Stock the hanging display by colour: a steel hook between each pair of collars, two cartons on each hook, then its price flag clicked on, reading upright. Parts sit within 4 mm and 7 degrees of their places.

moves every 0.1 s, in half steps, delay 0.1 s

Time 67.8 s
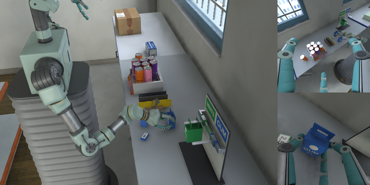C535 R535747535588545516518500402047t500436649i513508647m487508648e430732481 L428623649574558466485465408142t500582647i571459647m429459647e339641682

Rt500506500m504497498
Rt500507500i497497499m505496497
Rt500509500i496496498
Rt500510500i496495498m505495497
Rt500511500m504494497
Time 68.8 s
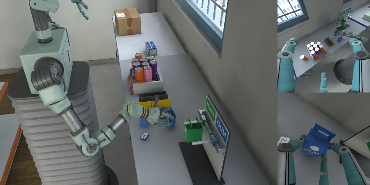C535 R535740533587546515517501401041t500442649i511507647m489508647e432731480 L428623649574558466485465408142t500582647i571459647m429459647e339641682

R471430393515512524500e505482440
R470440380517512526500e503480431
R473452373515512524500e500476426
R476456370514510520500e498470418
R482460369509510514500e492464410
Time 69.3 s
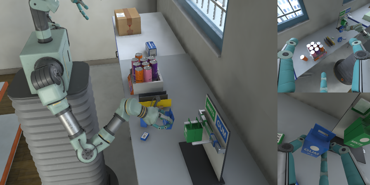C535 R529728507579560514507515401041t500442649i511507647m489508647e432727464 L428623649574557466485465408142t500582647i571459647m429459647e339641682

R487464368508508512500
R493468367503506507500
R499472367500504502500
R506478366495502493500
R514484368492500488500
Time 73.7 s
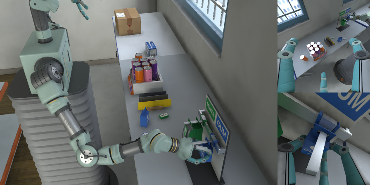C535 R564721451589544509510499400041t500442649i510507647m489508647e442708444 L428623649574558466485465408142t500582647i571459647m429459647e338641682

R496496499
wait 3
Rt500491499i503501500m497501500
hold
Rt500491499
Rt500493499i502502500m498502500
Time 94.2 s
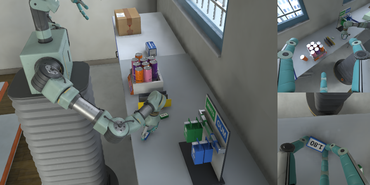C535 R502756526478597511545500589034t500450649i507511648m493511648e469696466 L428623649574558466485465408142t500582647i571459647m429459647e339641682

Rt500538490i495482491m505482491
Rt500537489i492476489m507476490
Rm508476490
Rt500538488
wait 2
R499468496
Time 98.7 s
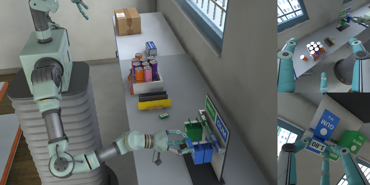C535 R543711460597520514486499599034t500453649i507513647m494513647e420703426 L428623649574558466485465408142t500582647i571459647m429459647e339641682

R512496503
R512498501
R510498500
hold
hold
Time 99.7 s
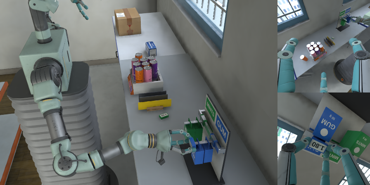C535 R546710460597520514486499599034t500453649i507513646m494513647e424703428 L427623649574557466485465408142t500582647i571459647m429459647e339641682

R530504503
R532504503
R532504503
hold
hold
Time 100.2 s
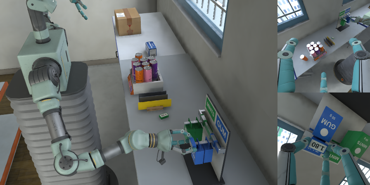C535 R547710460597520513487499599033t500453648i507512646m495512646e425704429 L426623649575557466484465408142t500582647i571459647m429459647e339641682

R516502500
R504500499
R497498497
R490496498
R490496498
hold
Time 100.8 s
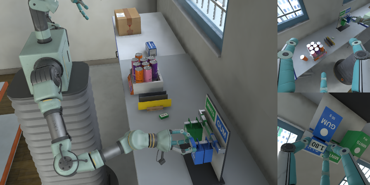C535 R546710460597520513487499599034t500453648i507512646m494512646e423703427 L428623649574558466485465408142t500582647i571459647m429459647e339641682

hold
hold
Rt500492500i510506500m490505499
Rt500469495i510505499
R494498499t500467494i510505499m490505499
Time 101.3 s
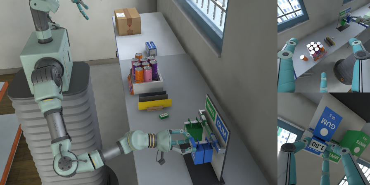C535 R546710460597520514486499599039t500450648i509514646m492514646e423703427 L428623649574558466485465408142t500582647i571459647m429459647e339641682

Rt500470493i509505499m489507499
Rt500490499i504499501m494500501
Rt500501502i502496501m497496501
Rt500507504i500495501m500494501
Rt500507503i500496501m501495501
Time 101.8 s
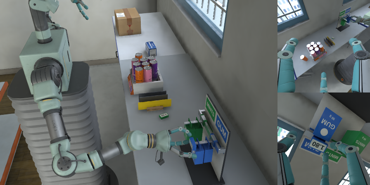C535 R545710460597520514486499599071t500420644i519515646m480516646e423703427 L428623649574558466485465408142t500582647i571459647m429459647e339641682

Ri500497500
Rm500496500
Ri500499500m500495500
Rm500494499
Rm501494499
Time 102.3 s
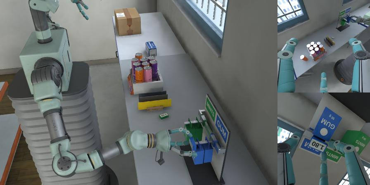C535 R545710460597520514486499599064t500425647i520512647m480511647e423703427 L428623649574558466485465408142t500582647i571459647m429459647e339641682

R496498499
R487498503m502496498
R472498508m503498498
R454498504m504500498
R439496505500500502500m504504499
R436494529497500514500m500503501
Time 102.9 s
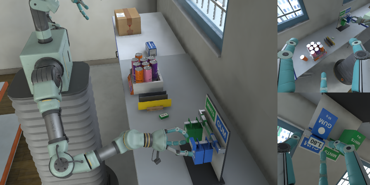C535 R539710461597521514486499599062t500425647i520512647m483510645e417703426 L428623649574558466485465408142t500582647i571459647m429459647e339641682

R440496564492498527500m498502501
R456502603486492542500m497500501e556474498
R472508625480484551500e593474513
R482514633477470554500e617470526
R482518633474458553500e621468538
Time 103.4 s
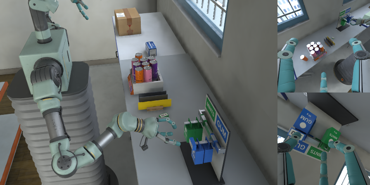C535 R530712483585550518478504597064t500425647i520512647m481511646e429699426 L428623649574558466485465408142t500582647i571459647m429459647e339641682

R481522629472446549500e615468544
R482524625471438545500e611470554
R484526617473432539500e601474560
R485526611474430533500e595480569
R486526608475428527500
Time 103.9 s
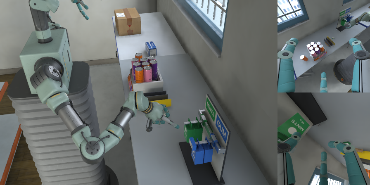C535 R525719511551579535434509575064t500425647i520512647m481511646e453693438 L428623649574558466485465408142t500582647i571459647m429459647e339641682

R486528606476426523500
R487530602477424519500
R488530600478424516500
R489532596479424512500
R489534596477424509500
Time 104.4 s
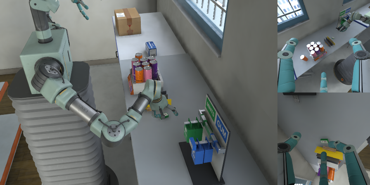C535 R522727534516591538403507524064t500425647i520512647m481511646e470690458 L428623649574558466485465408142t500582647i571459647m429459647e339641682

R487536595478422507500
R487538593478422505500e542496631
R489544586481430504500
R491550574485440503500
R495556548489460502500
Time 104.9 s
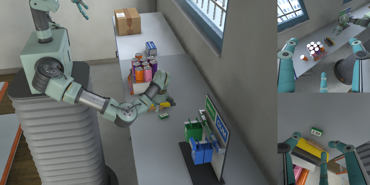C535 R519737554492596525405501468064t500425647i520512647m481511646e479689486 L428623649574558466485465408142t500582647i571459647m429459647e338641682

R499554524494478499500
R501538504
hold
hold
hold
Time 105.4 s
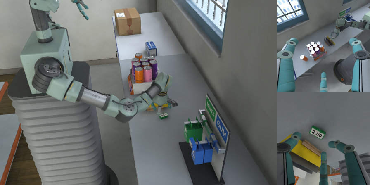C535 R520745557490597522409500458064t500425647i520512647m481511646e478691492 L428623649574558466485465408142t500582647i571459647m429459647e338641682

hold
hold
hold
R497496497
hold
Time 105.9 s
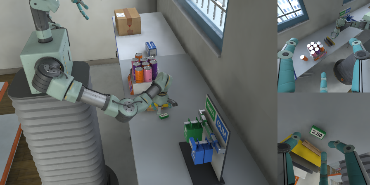C535 R520745558490597522409500459064t500425647i520512647m481511646e478691492 L428623649574557466485465408142t500582647i571459647m429459647e338641682

hold
R498496498
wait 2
Ri489494500m510494501
hold
Ri491494500m510494500
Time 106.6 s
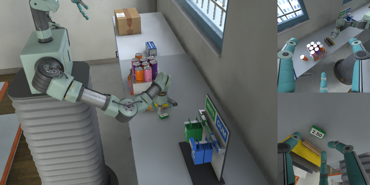C535 R520745557490597522409500459054t500425647i513508647m486508648e478691492 L428623649574558466485465408142t500582647i571459647m429459647e338641682

Rm505497499
hold
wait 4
R499528496
R502556492500500502500
R502564492
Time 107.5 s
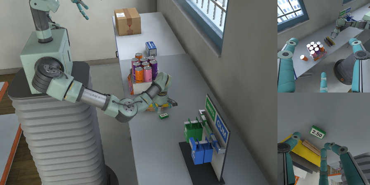C535 R520747557490597522409500459047t500425647i509505647m491505647e477693493 L428623649574558466485465408142t500582647i571459647m429459647e338641682

R503544497
R504524501
R504512501
R504504499
hold
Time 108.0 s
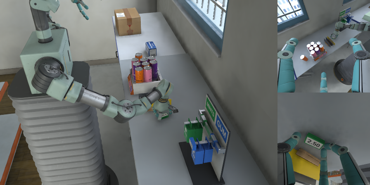C535 R521756557489597522409499459047t500425647i509505647m491505647e476695496 L428623649574558466485465408142t500582647i571459647m429459647e338641682

hold
hold
Rt500511500i496498498m503498498
Rt500534502m503498499
Rt500536501m503498499
Rt500530498
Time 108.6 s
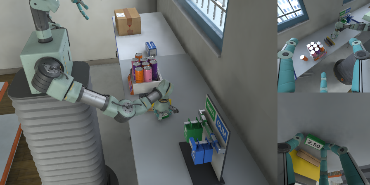C535 R521756557490597522409499459033t500443649i507505646m493505646e476695496 L428623649574558466485465408142t500582647i571459647m429459647e338641682

Rt500538493i497494498m504495498
Rt500538492i496488496m505488496
Rt500537490i494480493m506480493
Rt500537489i491475489m510475489
Ri489475488m511474487
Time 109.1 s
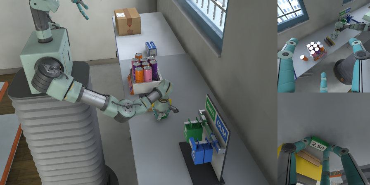C535 R521756557490597522409500459034t500453649i507513648m493513648e476695496 L428623649574557466485465408142t500582647i571459647m429459647e338641682

hold
hold
R498468498502504500500
R499440494504510501500
R504416484507532504500
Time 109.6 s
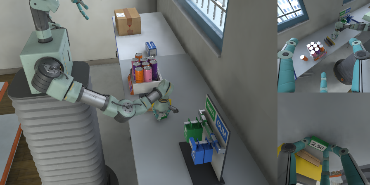C535 R521754557489597522408499460034t500453649i506512647m494512647e476694495 L428623649574558466485465408142t500582647i571459647m429459647e339641682

R506418473512556511500
R508428465515572516500
R508438463517578516500
R508448465517580516500
R508452465517580516500
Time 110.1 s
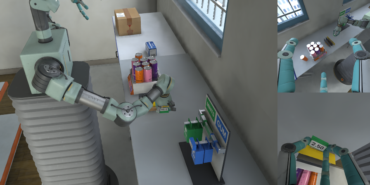C535 R523738552495594535400493504034t500453649i506512647m494512647e477690479 L428623649574558466485465408142t500582647i571459647m429459647e338641682

R508452465517578516500
R508454463518578519500
R506456462518578519500
R505460460520578521500
R505462460521576523500
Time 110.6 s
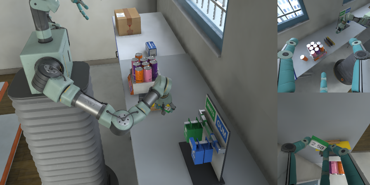C535 R526728544508588546422477559034t500453649i506512647m494512647e473689465 L428623649574557466485465408142t500582647i571459647m429459647e338641682

R505466460523576524500e476504452
R505466460523576524500e477504456
R503468460521574523500
R503468460523574524500
R503468460525574524500
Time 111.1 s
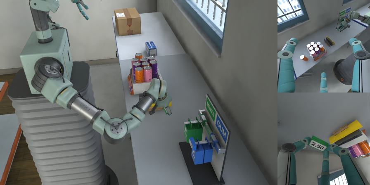C535 R527720536522582552472454585034t500453649i506512647m494512647e468689454 L428623649574557466485465408142t500582647i571459647m429459647e339641682

R503472458528574523500
R501472457530574523500
R502476455532572522500
R500478457534572520500
R501480457534572520500e466514470
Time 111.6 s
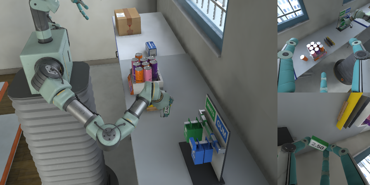C535 R529714527539576552529436572034t500453649i506512647m494512647e461689444 L428623649574558466485465408142t500582647i571459647m429459647e339641682

R500478457536572521500e467516474
R500478455537572519500
R500482453539570517500
R500484453542568514500
R498486452546568513500
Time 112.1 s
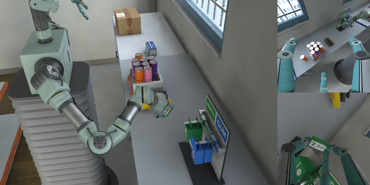C535 R530710517556569547566429524034t500453649i506512647m494512647e453692438 L428623649574558466485465408142t500582647i571459647m429459647e339641682

R496488452547568509500
R496490452550566507500
R497492450550564505500e451550501
R497494450552564504500e448556511
R495498448555562500500
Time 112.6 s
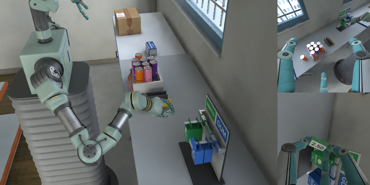C535 R530708506573557537568437463034t500453649i506512647m494512647e442701436 L428623649574558466485465408142t500582647i571459647m429459647e339641682

R496500444558558497500
R495504441561554491500
R495506439564552488500
R493508439565548484500
R495510439564546482500
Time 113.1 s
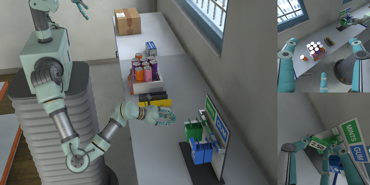C535 R530708493589539524539465415034t500453649i506512647m494512647e425717443 L428623649574558466485465408142t500582647i571459647m429459647e339641682

R505510444557542482500
R517510453551538485500
R535504471533526489500
R547502490518514494500
R539496499
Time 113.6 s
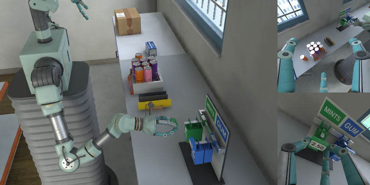C535 R534710483597522510511498401034t500453649i506512647m494512647e419729459 L427623649574557466485465408142t500582647i571459647m429459647e339641682

hold
hold
hold
hold
hold
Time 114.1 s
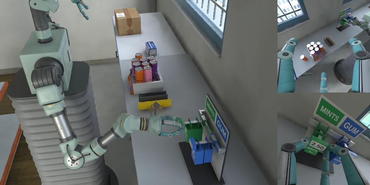C535 R538709483597521509509499400034t500453649i506512647m494512647e421729460 L428623649574558466485465408142t500582647i571459647m429459647e339641682

hold
R500500498
hold
hold
hold
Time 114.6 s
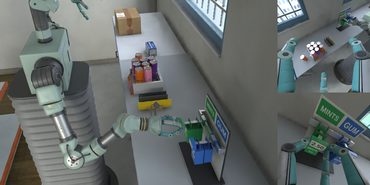C535 R538710483597521509509499400034t500453649i506512647m494512647e421729460 L428623649574558466485465408142t500582647i571459647m429459647e339641682

hold
R500500500
R504500501500502498500
R508500502
R510498500
R513498499
R513498499
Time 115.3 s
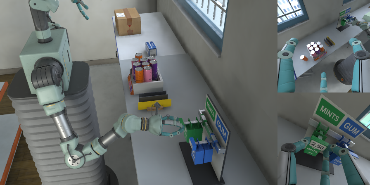C535 R540710483598520508509499400034t500453649i506512647m494512647e422729462 L428623649574558466485465408142t500582647i571459647m429459647e339641682

R513498499
hold
hold
hold
hold
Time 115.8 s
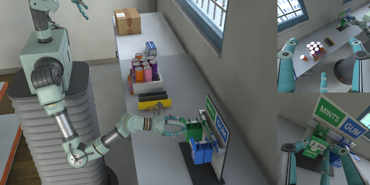C535 R542710484598520508509499400034t500453649i506512647m494512647e424729462 L428623649574558466485465408142t500582647i571459647m429459647e339641682

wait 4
R504498499e508496492
R513500499e513494495
R520502501
R525502499
R529504500
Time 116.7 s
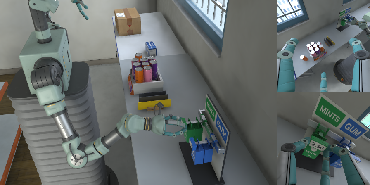C535 R543710484598520509509499400033t500452649i506512647m494511647e425728461 L427623649575557466485465408142t500582647i571459647m429459647e339641682

R531504501
R529504500
hold
hold
R515502499
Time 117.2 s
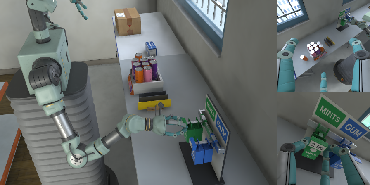C535 R544710484597520510510499401033t500452648i506511647m494511647e426727461 L426623649575557466484465408142t500582647i571459647m429459647e339641682

R502500498
R494498499
R488498497
R490498500500502500500
hold
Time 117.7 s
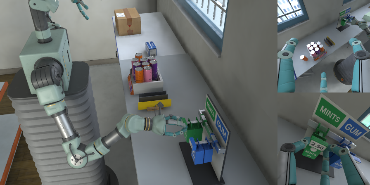C535 R543710484597520509510499400033t500452649i506511647m494511647e424728461 L428623649574558466485465408142t500582647i571459647m429459647e339641682

hold
Rt500515498i501495498m499494497
R492498498t500474497i510505499m490505499
Rt500467494i510505499m490505499
Rt500467493i510505499m490505499
